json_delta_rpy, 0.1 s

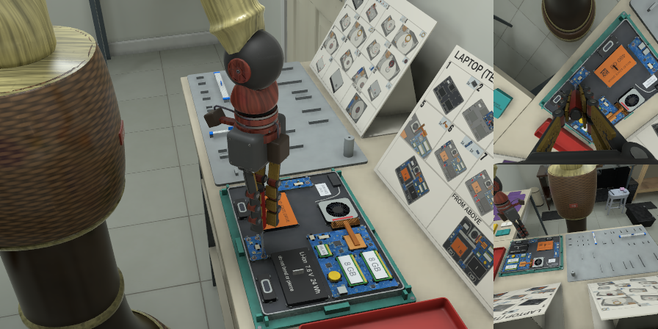R 454 -307 956, 1 -1 -100, 63 78 0, 16. Camera 384 -1005 1539, 6 82 -56, 99 -10 -5

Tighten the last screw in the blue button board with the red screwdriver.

{"arm": {"position": {"x": 0.5, "y": -0.3, "z": 0.0}, "rotation": {"roll": 0.1, "pitch": -0.2, "yaw": -11.4}, "grip": 0.00}}
